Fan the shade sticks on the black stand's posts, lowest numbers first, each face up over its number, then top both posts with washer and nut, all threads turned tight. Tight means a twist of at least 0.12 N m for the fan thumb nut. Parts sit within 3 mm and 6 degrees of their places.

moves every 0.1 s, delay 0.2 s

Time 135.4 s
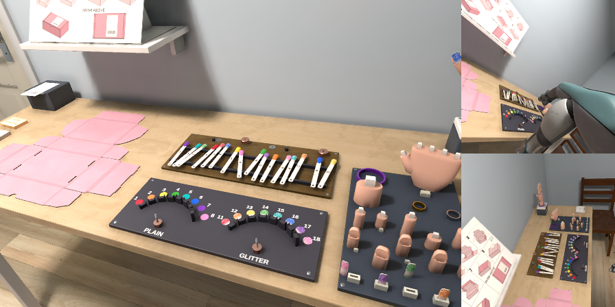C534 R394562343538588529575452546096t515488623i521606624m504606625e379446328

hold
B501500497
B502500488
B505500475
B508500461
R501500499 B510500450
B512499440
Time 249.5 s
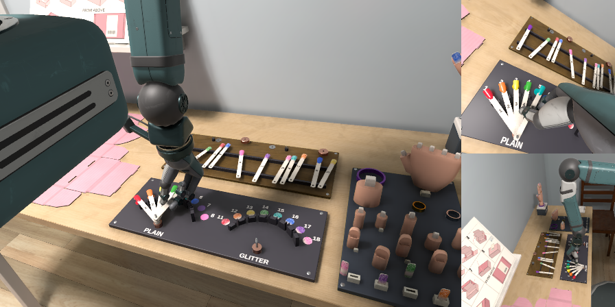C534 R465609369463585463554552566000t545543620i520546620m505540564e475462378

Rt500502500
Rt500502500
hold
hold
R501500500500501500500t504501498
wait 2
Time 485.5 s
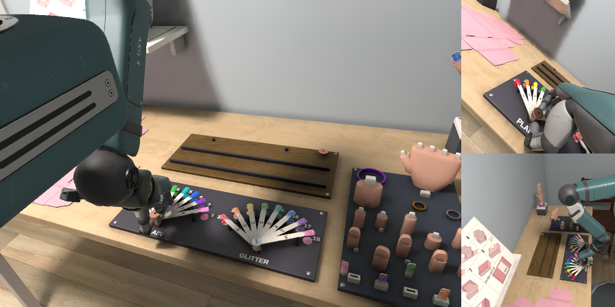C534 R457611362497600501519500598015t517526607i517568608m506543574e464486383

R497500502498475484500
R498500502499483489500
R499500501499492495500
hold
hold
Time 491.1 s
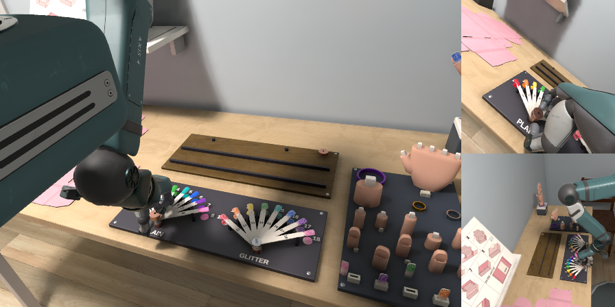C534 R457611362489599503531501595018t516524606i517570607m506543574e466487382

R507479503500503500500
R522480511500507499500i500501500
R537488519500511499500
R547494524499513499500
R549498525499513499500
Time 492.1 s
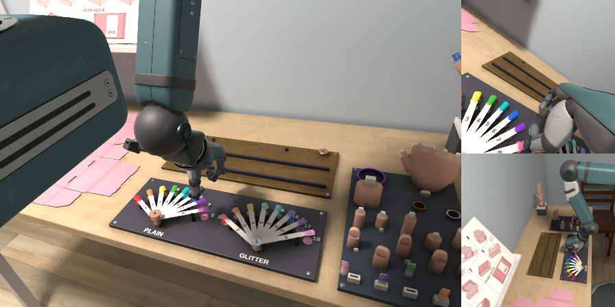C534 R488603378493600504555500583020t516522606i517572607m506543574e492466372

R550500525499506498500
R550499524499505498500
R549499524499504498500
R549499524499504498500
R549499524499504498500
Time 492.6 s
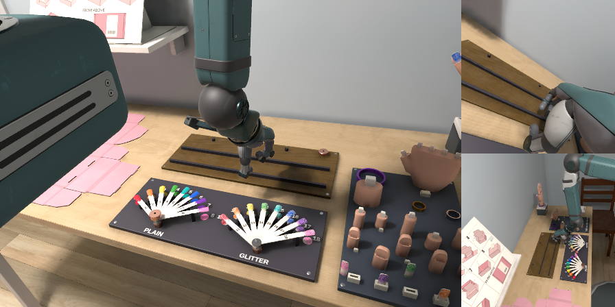C534 R516603392496600502564500577020t516522606i517572607m506543574e501463365

R549500524
R549500524499502498500
R549500524499502498500
R547501523
R539508519500502499500
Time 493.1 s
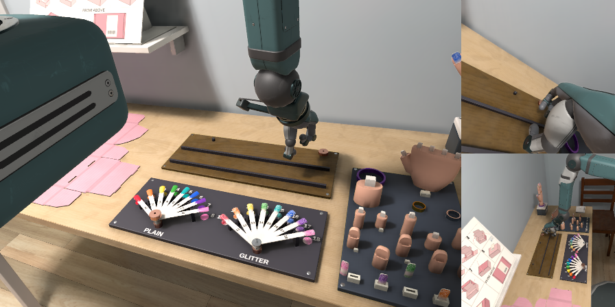C534 R541603405499600501568500574020t516522606i517572607m506543574e508467361

R529515514500501499500
R516519507
R506518502
R501511500
R500504500
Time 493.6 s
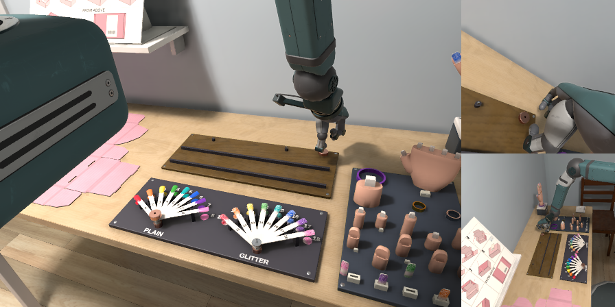C534 R554610411500600500569500573020t516522606i517572607m506543574e511478360

hold
hold
R496505503500499500500
R492509506500498500500
R493512505
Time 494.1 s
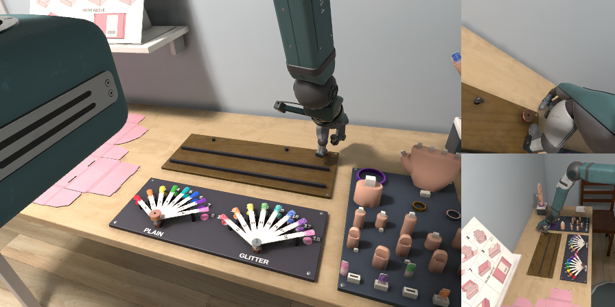C534 R553612411500600500569500573020t516522606i517572607m506543574e510480360

R497512502
R499508500
hold
hold
Rt501505500i501495500
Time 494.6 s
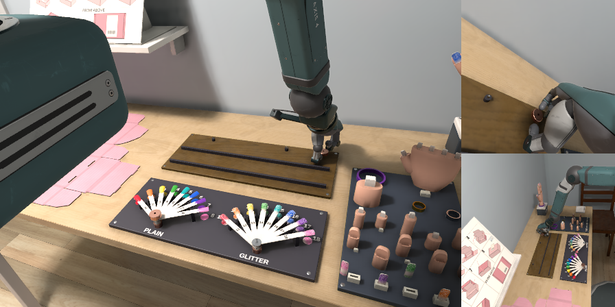C534 R551617413500600500568500574020t516522606i517572607m506543574e509484361

hold
Ri500495500
Ri500495500
Rt500501500i500495500
Rt500502500i501495500
Rt500503500i500495500
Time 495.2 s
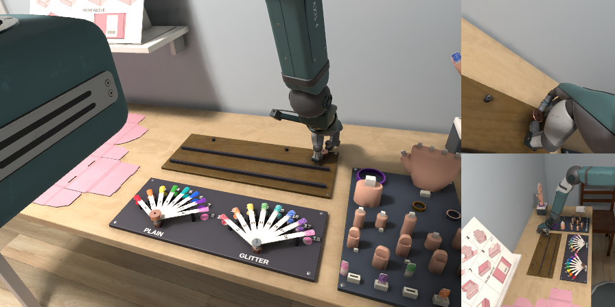C534 R551617413500600500568500574012t517527606i518564608m506543574e509484361

Rt500500499i500499499
Rt500502498i500498498m500500498
Rt501504498i501497497m500500497
Rm500500497
Rt500504499i501495498m500500497
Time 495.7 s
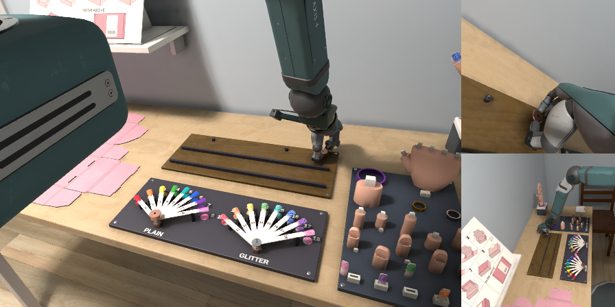C534 R551617413500600500568500574009t517529605i518563607m506543572e509484361

Rm500500497
Rm500500497
Rm500500497
hold
Rm500500497
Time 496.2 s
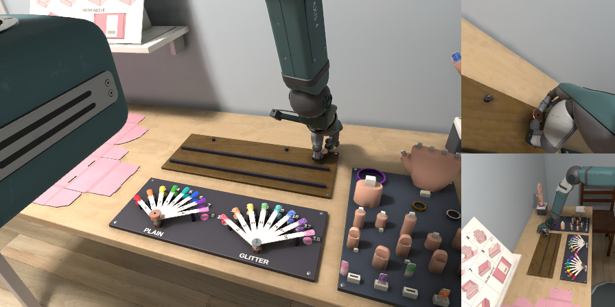C534 R551617413500600500568500574008t518530606i518563607m506544567e509484361

hold
Rm500500497
R500498500
R500488500
R499477498m500501499
R493470489
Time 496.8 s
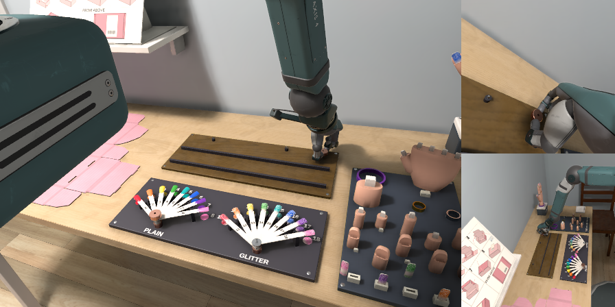C534 R551613413500600500568500574008t518530606i518563607m506544563e509482361

R486470478500501500500
R478480466500502500500
R473493458
R471500454499502500500
R471500454500503501500
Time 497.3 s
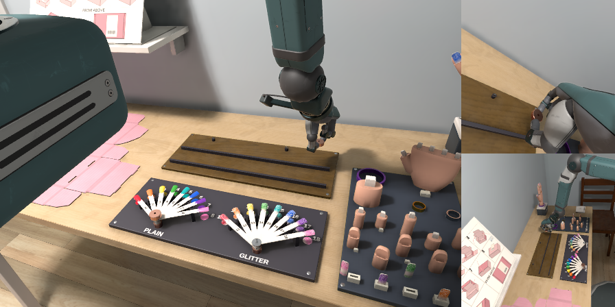C534 R542604398501600500569499572009t518530606i518563607m506545563e510466359

R471501453500503501500
R471501453500503500500
R471501454499503500500
R471501454499503501500
R471500454499504500500
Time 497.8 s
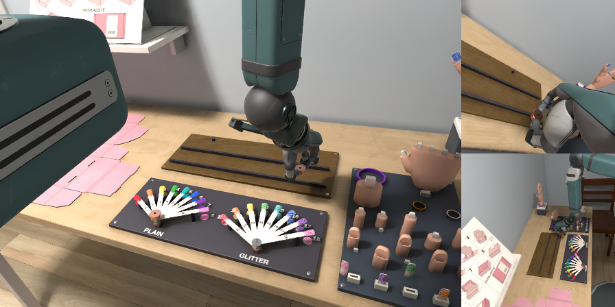C534 R528604376501600501573499569009t518530606i518563607m506545563e512463356

R471500453500505500500
R471501454500505500500
R472501456499505500500
R475501460499505500500
R479503466500505500500
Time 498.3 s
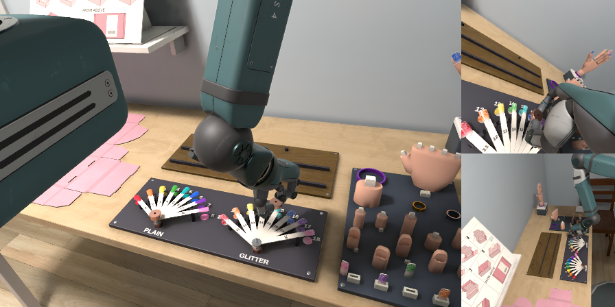C534 R513604353500600500578499563009t518530606i518563607m506545563e517469351

R486507476500504500500
R492510486
R497508494499501500500
hold
hold
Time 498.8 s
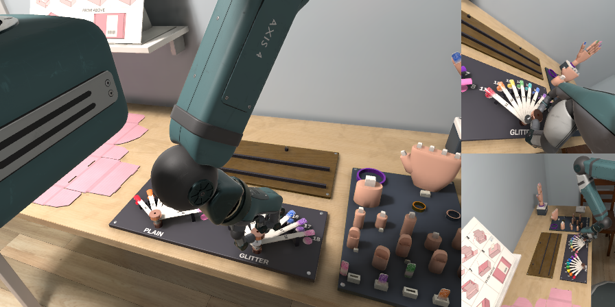C534 R506607342501600500581500558009t518530606i518563607m506545563e521478348

hold
R499500502500499500500
R497501504
R498502504500499500500
R499502502
R500502500
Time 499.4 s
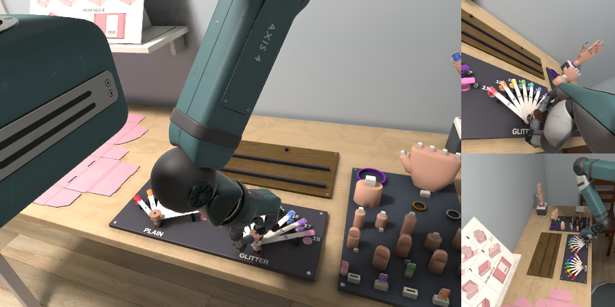C534 R505608343500600500580500560009t518530606i518563607m506545563e520479349

R500502500
R500503500
hold
R500502500
hold
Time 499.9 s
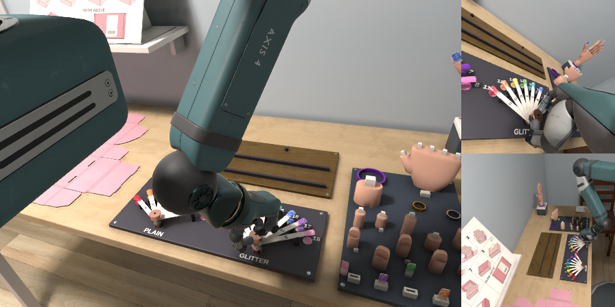C534 R505609343500600500580500560009t518530606i518563607m506545563e520480349

hold
hold
R500502500
R500504500
hold
hold
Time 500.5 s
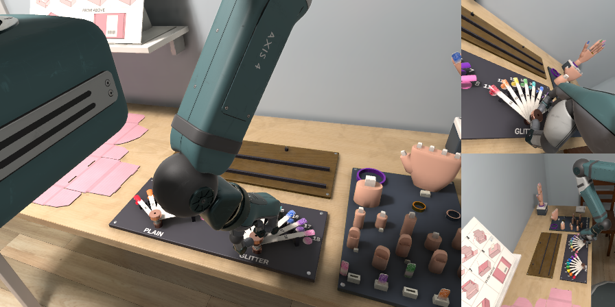C534 R505610343500600500580500560009t518530606i518563607m506545563e520481349

hold
Rt500502499i501496499
Rt500501500i500498500
Rt500499500i500501500
Rt499496500i499503500
Rt499494500i499505500
Rt499494501i499506500m500499505
Rt500497500m500498507
Rt500499500i500502500m500498507
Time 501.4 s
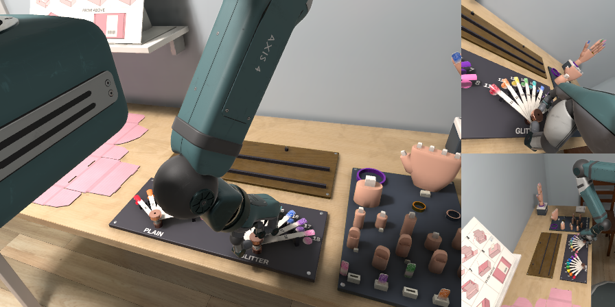C534 R505610343500600500580500560017t517525606i517568608m506544564e520481349

Rm500500506
Rm500501505
hold
hold
R497493498498500503500
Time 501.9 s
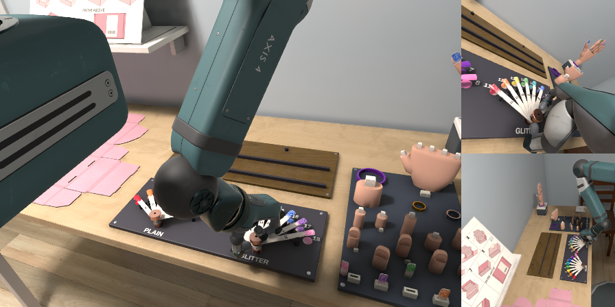C534 R505610343500600500580500560018t517524606i517571608m506543574e520481349

R495487496497500505500
R493490494495500506500
R493498493495501507500
R496502490496503505500
R499501488498504502500
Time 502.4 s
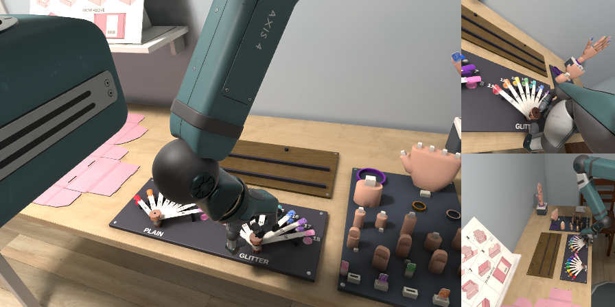C534 R502607340492600494580510559019t517524606i517571607m506543574e520474349

R495502488
R489502492500500500500
R487502499500497500500i500499501
R489502507499495501500
R496501512499495501500i500499501
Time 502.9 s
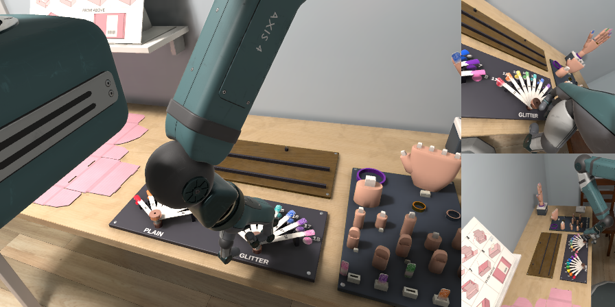C534 R499607336491599494581511557018t517524606i517570607m506543574e521476348

R504501513500496500500
R511502508500500500500
R514501501500503500500i499502501
R511501493500505500500i499504502
R505501487500506500500i499504502
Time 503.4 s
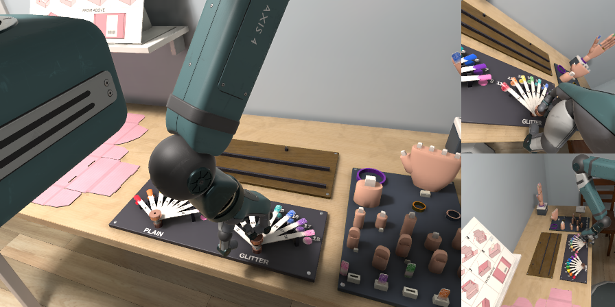C534 R501607340491599493579512560017t517524606i517567607m506543574e520474349

R495501487i499504501
R489502491500500500500i499504501
R487502499499496500500
R489502507499494501500
R496502512500495501500i500500501
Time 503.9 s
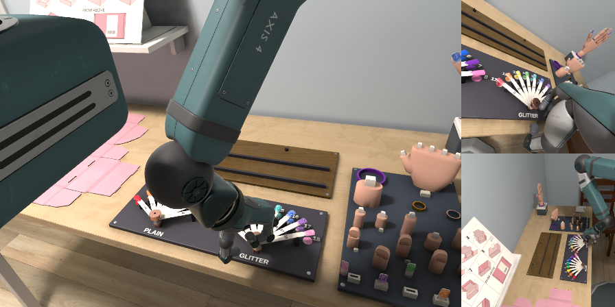C534 R499607336491599493581511557019t517524606i517572608m506543574e521476348

R505502513500497500500i500500501
R511502508500500500500i500500501
R514501501500503500500
R511501493500505500500i499502502
R504501488499505501500
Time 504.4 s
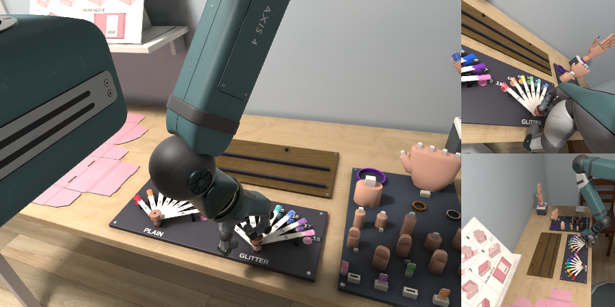C534 R501607340491599493580511559018t517524606i517569607m506543574e520474349

R495502487i499502502
R489502491500500500500
R487502499500497500500i499502501
R488502506499495501500
R496502512499495501500
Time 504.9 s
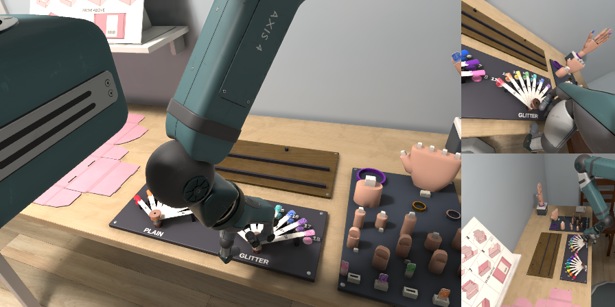C534 R499607337491599493581511558019t517524606i517571608m506543574e521476348

R504502513500496500500i500500501
R511502508500500500500
R514502501500503500500
R511502493500505500500
R504502487500505500500i499503501
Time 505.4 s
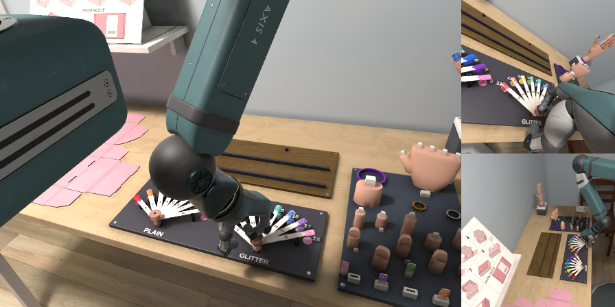C534 R501607340491599493580512560018t517524606i517568607m506543574e520474349

R495501487
R489502491i499503501
R488502499499497501500
R488502505499494501500
R493502506i499500501
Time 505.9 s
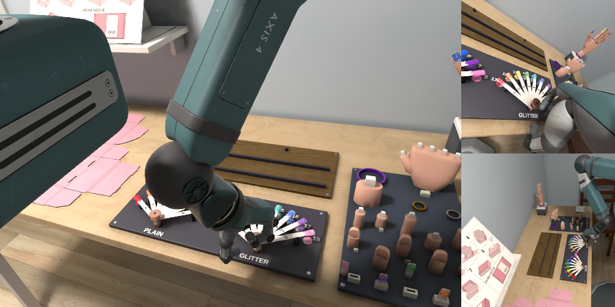C534 R499607337490599494581512557019t517524606i517572608m506543574e521476348

R496502503i499500501
Ri500499501
R499502500
R500502501i500498501
R503502506500498500500
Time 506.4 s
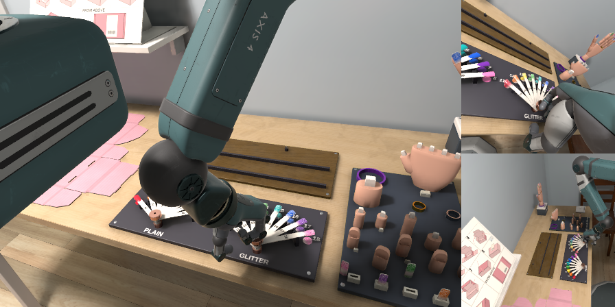C534 R498607338491599493579512560019t517524606i517571608m506543574e519476350

R507502510
R511502507499500500500
R514501501499503501500i499502501
R511501493500506500500i499503501
R504501487500506500500i499504501
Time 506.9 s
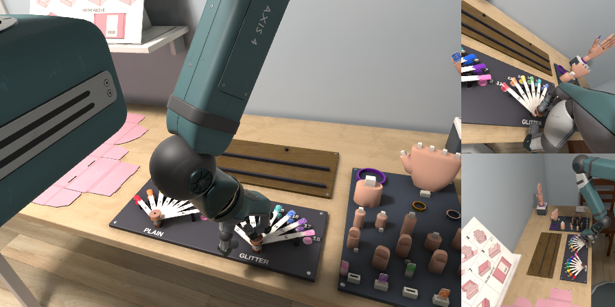C534 R501607341490599493579512560017t517524606i517567607m506543574e520474349

R495502486
R489502491500500500500
R487502499500497500500i499501501
R488502507499494501500
R496502512499494501500
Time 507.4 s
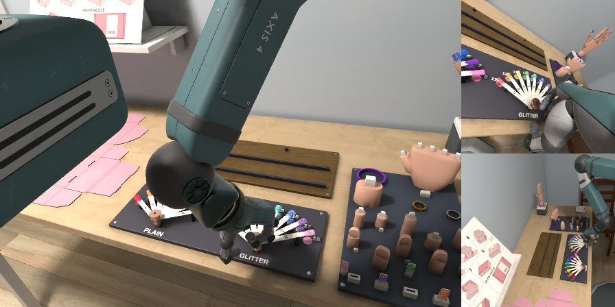C534 R499607336491599494581511557019t517524606i517571608m506543574e521477348

R505502513
R511502508500500500500
R514501501500503500500
R511501493500505500500
R504501487500506500500
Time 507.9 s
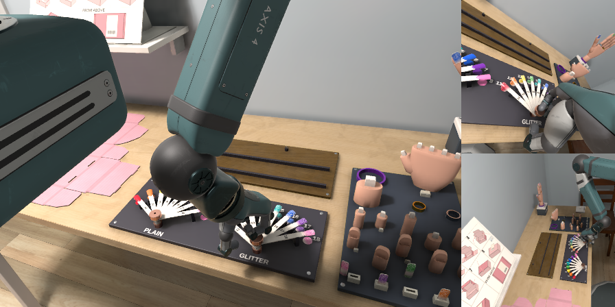C534 R501607340490599493579512560018t517524606i517569607m506543574e520474349

R495502487
R489502491500500500500i499502501
R487502499499496500500
R488502507499494501500
R496502512499495501500i500499501
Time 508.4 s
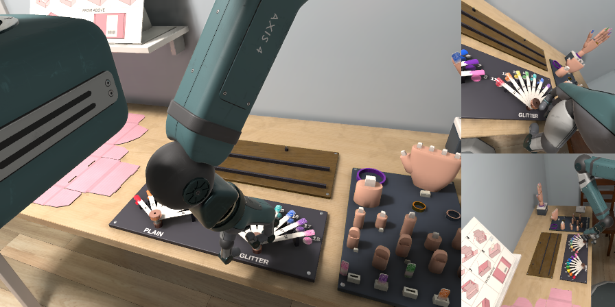C534 R499607337491599493580511558019t517524606i517572608m506543574e521477348

R505502513500497500500
R511502508500500500500
R514501501500503500500i499502501
R511501493500505500500
R504501488500505500500i499503501
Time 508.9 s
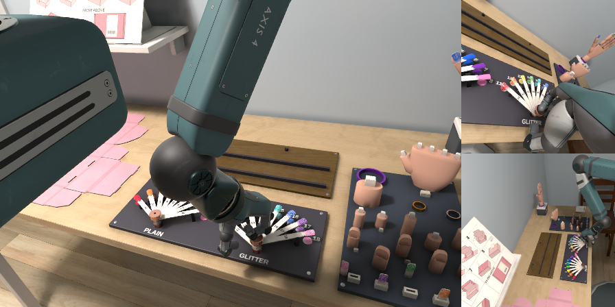C534 R502607340491599493580512559018t517524606i517569608m506543574e520474349

R495501487i499503501
R489502491499500501500
R487502499499497501500
R488502506500494500500
R496502512500495500500i500499501
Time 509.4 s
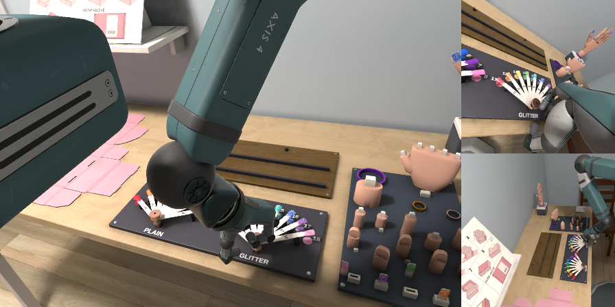C534 R499607337490599493581512557019t517524606i517572608m506543574e521476348

R504502513500497501500
R511502508500500501500
R514501501500503500500
R511501493500505500500
R504501487500505500500
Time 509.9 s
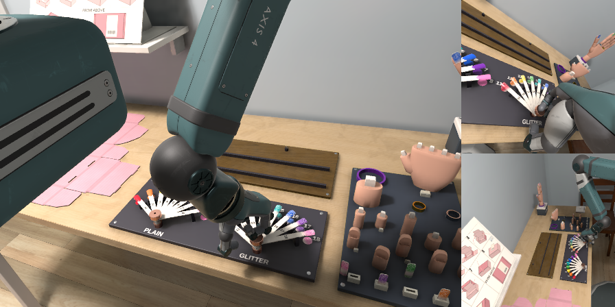C534 R501607340491599493580512559018t517524606i517568607m506543574e520474349

R495501487i499503501
R489502491
R488502499499497501500
R490502505499495501500
R494502506499496500500
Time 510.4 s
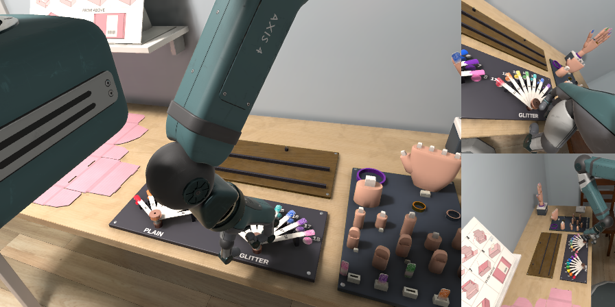C534 R499607337490599494581512557019t517524606i517572608m506543574e521476347

R497502503500498500500i500500501
hold
Ri500499501
R500501501499499500500
R502499502498495498500t500504499i500496499m500500499
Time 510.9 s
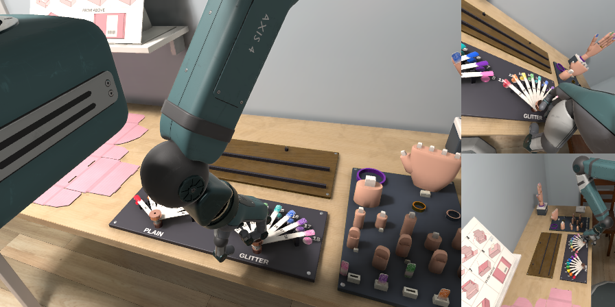C534 R498607338491599493579511560019t517524606i517571608m506543574e520477350

R504498504498491496500t500508498i501492497m500500497
R506498506498489494500t501511497i502490496
R508500506497488492500t500498501i500501501m500500501
R508501506497487492500i499505502
R508502506497487492500
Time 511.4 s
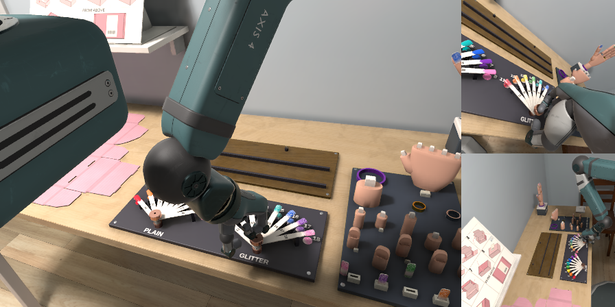C534 R501607340500599489571508570006t517532604i518563605m506543572e519476351

R508502507497487491500m500500501
R507504506497488492500
R505507504498492495500
R503510502
R500507500500499499500
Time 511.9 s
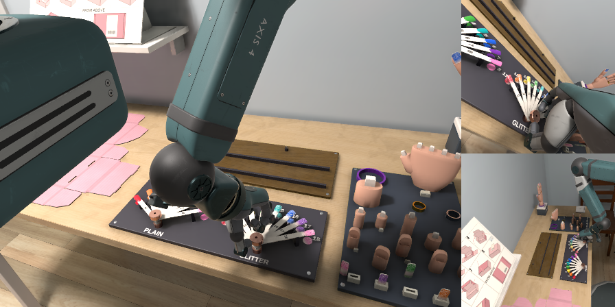C534 R505609343517597485555503583016t517525606i517569607m506543574e518478352

hold
R500500500500500500500
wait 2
Rt500505500i500495500
hold
Ri501495500
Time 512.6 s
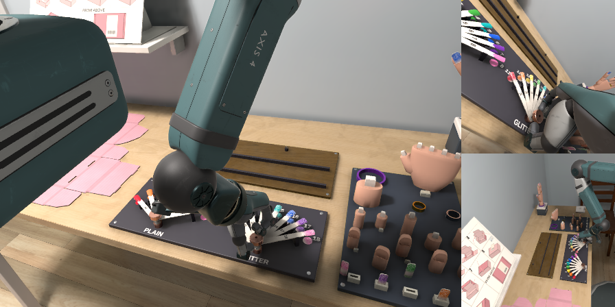C534 R505610343517597485555503584016t517525606i517568607m506543574e518480352

Ri500499500
Rt500500499i500497499
Rt501509496i502489495m500500498
Rt502517492i504482490m500500497
Rt502519491i504481489m500500497
Rt502520490i504479488m500500497
Rt503520490m500500497
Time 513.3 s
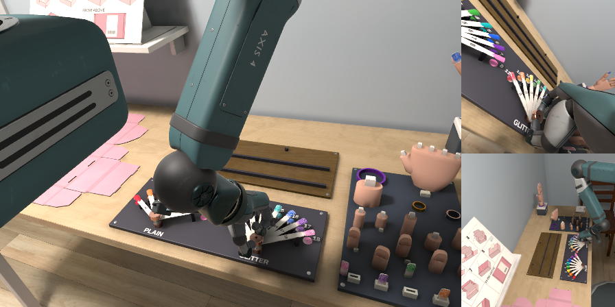C534 R505610343517597485555503584008t517531606i518563607m506543571e518480352

Rm500500497
Rm500500497
R500500500501501500500
R500500499503507503500t504520489m500500497
R500500498506513505500
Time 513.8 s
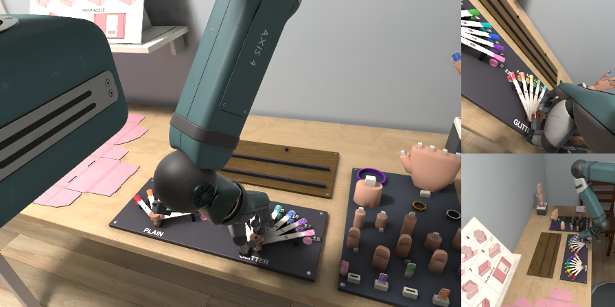C534 R505610343517597485555503583007t516531606i519562608m506543567e518480352

R499500498508516506500m500500497
R499500497509517506500
R499500497509517506500
R499500497509517507500i503479487m500501499
R499500498509516507500
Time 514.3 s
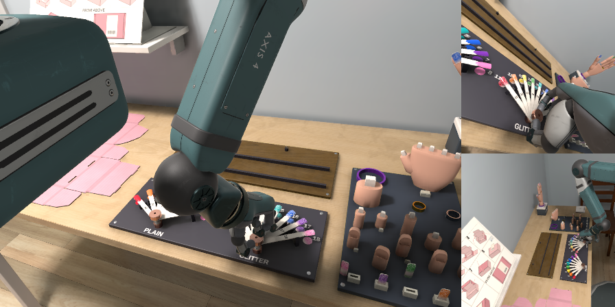C534 R505610343505600494573500568006t518532606i519563608m506543564e520481350

R499500498509516506500
R498500497509516506500
R498500497509517507500
R498500497509517507500
R498500497509515506500
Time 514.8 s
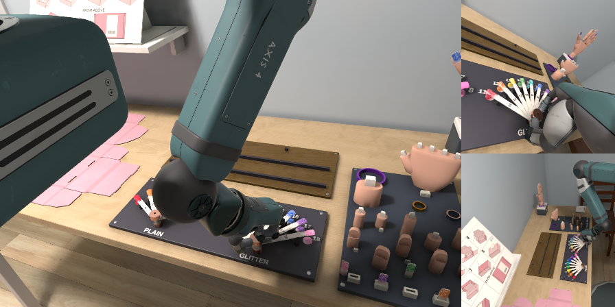C534 R505611343494599511591501542007t521532606i518562607m506544563e522483347

R498500498506510504500
hold
hold
R500500499500500500500
Rt497520488i504481489m500501500
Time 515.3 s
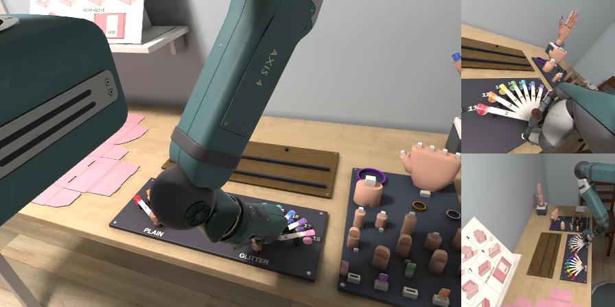C534 R505611342491597520596503529007t522531607i518562607m506544563e522484346

hold
hold
Rt499518491i503484491
Rt498508497i501493497
Rt500499500i499500500
Rt499497500i499502500
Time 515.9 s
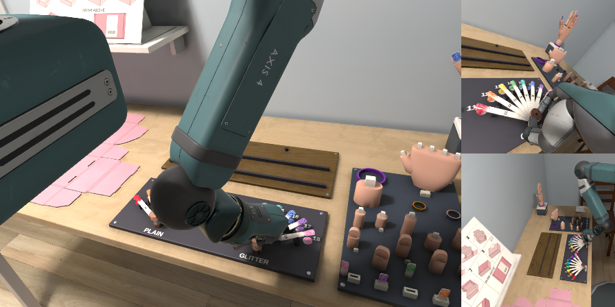C534 R505611342491598520596503529008t524530607i519561607m506545563e523484346

Rt498496499i499504499
Rt496495500i499506500m500499504
R499500501t495497499i499506500m500498507
Rt495500500i499503501m500498507
Ri500501500m500499507
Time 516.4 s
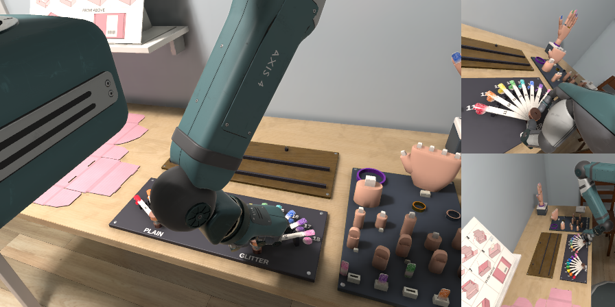C534 R505611342491597520596503529016t522525607i517566607m506545565e523484346

Rm500500505
hold
hold
hold
R499500501497494498500
